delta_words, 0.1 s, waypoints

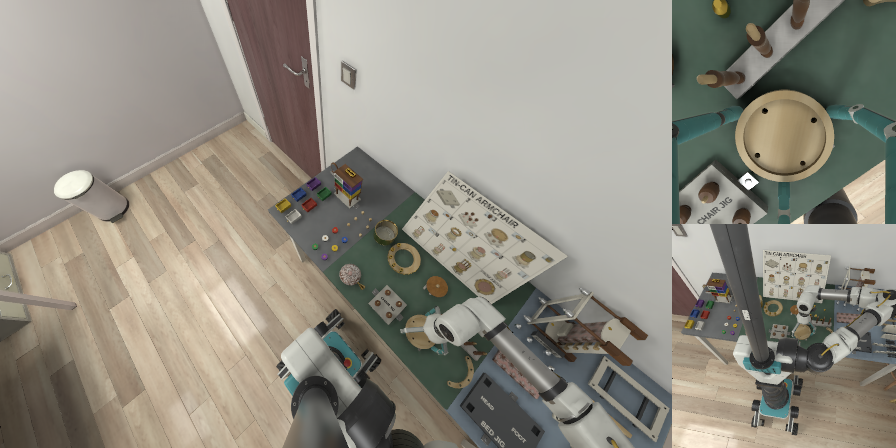R 307 962 46, 0 100 0, -49 0 -87, 111, tips 0 -61 199, 54 31 199, -54 31 199. Base. Camera 1779, 0 89 45, 100 1 0

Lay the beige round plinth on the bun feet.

R right 1 cw 1 close 18t500517499i480489499m520488499 B500500500
